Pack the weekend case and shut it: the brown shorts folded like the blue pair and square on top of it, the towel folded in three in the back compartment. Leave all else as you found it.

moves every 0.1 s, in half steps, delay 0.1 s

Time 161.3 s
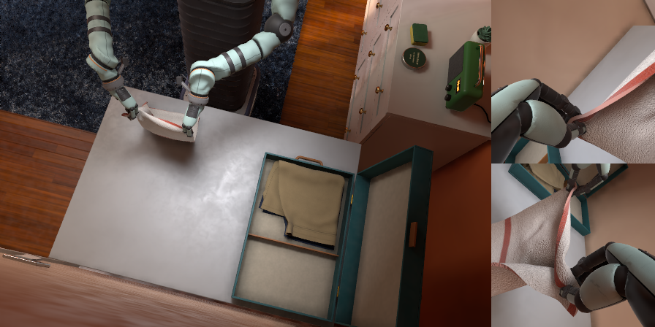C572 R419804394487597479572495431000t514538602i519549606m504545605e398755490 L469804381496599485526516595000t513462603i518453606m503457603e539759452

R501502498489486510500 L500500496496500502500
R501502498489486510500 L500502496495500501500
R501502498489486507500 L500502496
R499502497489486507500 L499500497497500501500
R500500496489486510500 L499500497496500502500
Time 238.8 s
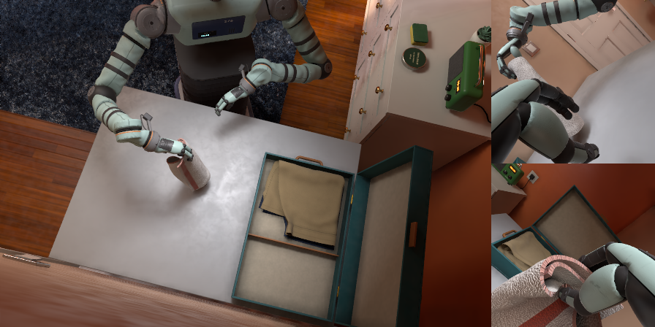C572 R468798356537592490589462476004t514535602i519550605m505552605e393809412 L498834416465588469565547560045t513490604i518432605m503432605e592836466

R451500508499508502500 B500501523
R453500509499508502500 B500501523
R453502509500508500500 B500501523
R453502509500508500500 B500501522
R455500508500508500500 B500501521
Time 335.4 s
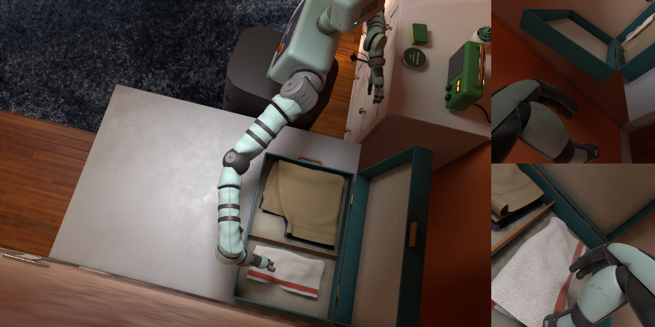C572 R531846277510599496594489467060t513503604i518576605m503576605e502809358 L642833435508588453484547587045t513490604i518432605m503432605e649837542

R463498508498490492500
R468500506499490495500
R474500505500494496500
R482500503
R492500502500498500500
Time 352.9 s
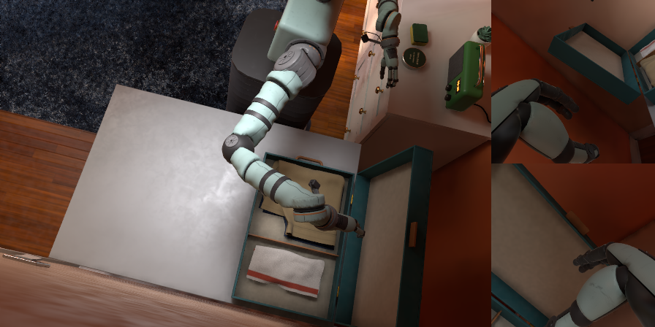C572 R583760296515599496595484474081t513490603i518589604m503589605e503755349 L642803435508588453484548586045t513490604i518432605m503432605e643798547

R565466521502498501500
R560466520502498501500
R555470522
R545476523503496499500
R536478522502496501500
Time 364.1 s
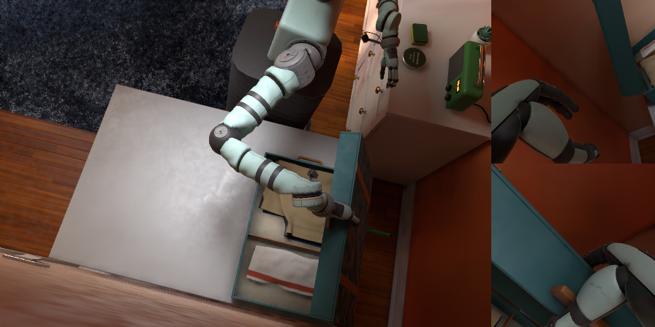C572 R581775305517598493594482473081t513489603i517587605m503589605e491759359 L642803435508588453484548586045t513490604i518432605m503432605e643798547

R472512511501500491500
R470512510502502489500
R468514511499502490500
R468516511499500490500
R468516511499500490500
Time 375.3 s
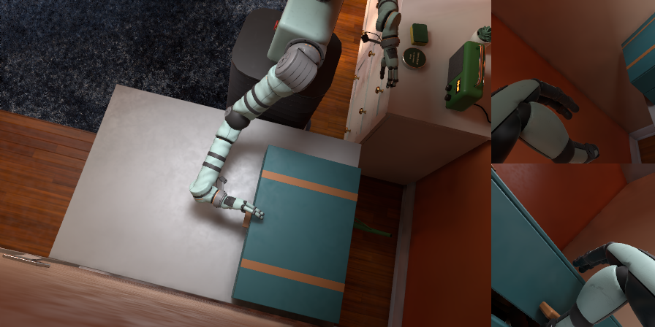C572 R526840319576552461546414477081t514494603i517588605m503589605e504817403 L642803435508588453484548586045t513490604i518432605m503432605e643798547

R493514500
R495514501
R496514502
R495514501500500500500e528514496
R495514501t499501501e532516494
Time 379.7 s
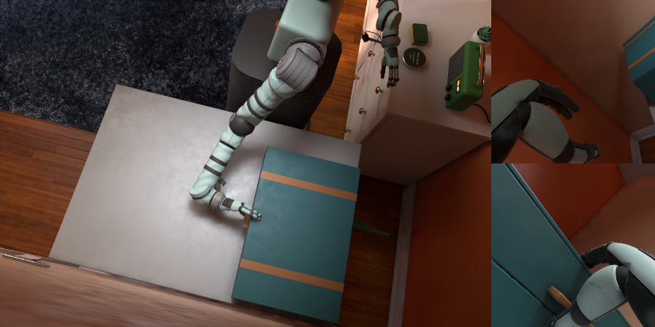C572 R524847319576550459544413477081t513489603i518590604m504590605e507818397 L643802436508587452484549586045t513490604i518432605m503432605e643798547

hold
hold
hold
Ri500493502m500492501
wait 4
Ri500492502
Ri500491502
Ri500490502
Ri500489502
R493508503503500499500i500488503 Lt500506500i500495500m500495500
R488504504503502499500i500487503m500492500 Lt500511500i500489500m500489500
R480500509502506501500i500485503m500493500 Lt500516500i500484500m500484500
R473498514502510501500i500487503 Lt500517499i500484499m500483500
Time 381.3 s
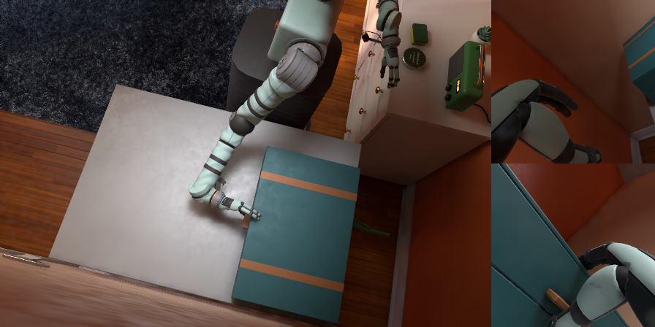C572 R524846319576550458544413476081t513489603i518586605m503587605e507819398 L643802436508587452484548586059t513496605i518425606m503425606e643798547

R468498518503512502500i499489502m500497500
R462498519503514502500m500500501 Li500495499
R464496520502516501500m500504500
R466494521502516501500m500506500
R468490522504512505500i500507499
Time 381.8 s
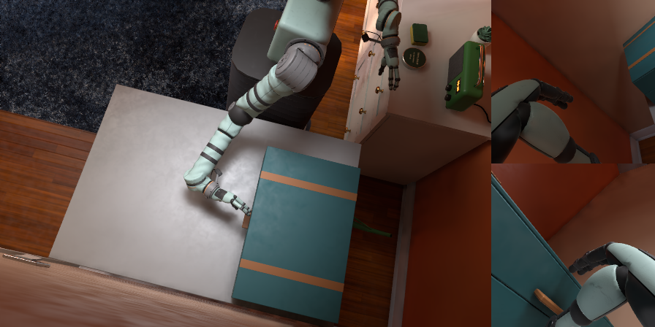C572 R515844324568553449542415468078t513489603i517575607m503585606e507820408 L643802435508587452484548586081t513511603i518411604m503410605e643798547

R473484526508508510500i500513498
R477478526510506511500i500513497
R480476525510504511500
R480474525510504511500
R482474526511504509500
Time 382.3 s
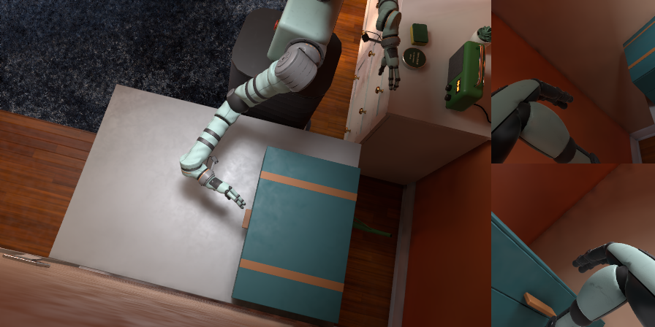C572 R509837331559563449547423458081t513489603i517588604m503589606e505819420 L643802436508587452484548586081t513511603i518411604m503410605e643798547

R482476526511504509500i500501500
R483476525512504512500
R483474525512504512500
R483474525510504511500
R484472523510504511500
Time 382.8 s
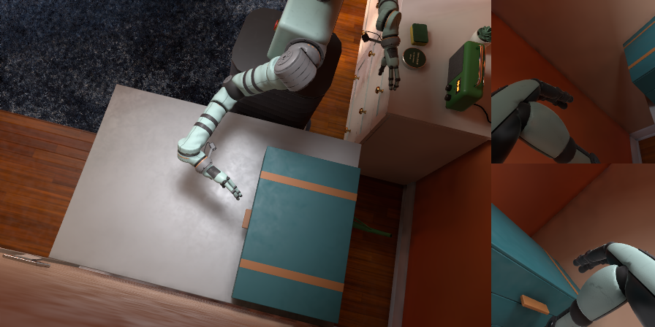C572 R505829338548575454553433448081t513489603i517589604m503589606e501815430 L643802436508587452484548586081t513511603i518411604m503410605e643798547

R485470521513502510500
R486470519513500510500
R487468518511498509500
R490468517511498509500e489488507
R490470517512498512500
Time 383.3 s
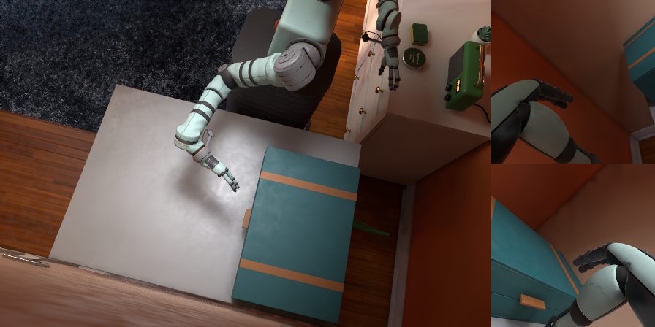C572 R502819343539584462559445441081t513489603i517589604m503589606e495808437 L643802436508587452484549586081t513511603i518411604m503410605e643798547

R491472515512498512500
R491474515511500509500
R490478513509500505500
R491484511507498504500
R493492508505498503500
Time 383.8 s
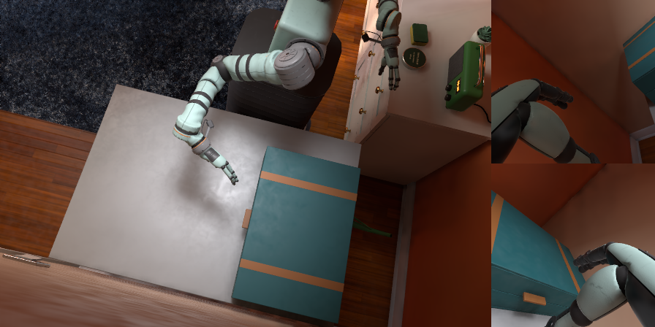C572 R500811347531590469563456436081t513489603i517589604m503589606e490801441 L643802436508587452484549586081t513511603i518411604m503410605e643798547

R493500503502500501500
hold
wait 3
L491504499
R493506500 L488504500
hold
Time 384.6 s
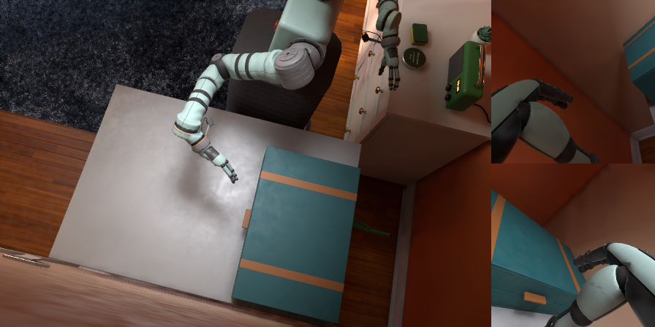C572 R500810348530591470564458436081t513489603i517589604m503589606e488800441 L643802435508587452484549586081t513511603i518411604m503410605e643798547

hold
R496504500
hold
hold
hold
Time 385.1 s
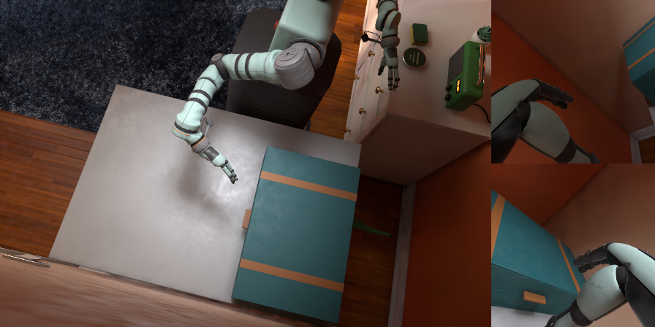C572 R499810348530591470564458436081t513489603i517589604m503589606e488800441 L642802436508587452484549586081t513511603i518411604m503410605e643798547

hold
hold
hold
hold
hold
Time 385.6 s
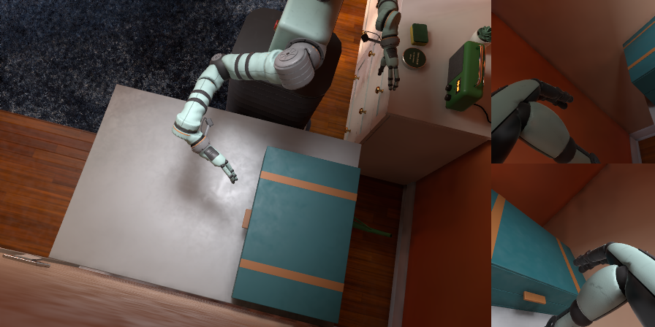C572 R499810348530591470564458436081t513489603i517589604m503589606e488800441 L642802436508587452484548586081t513511603i518411604m503410605e643798547

done
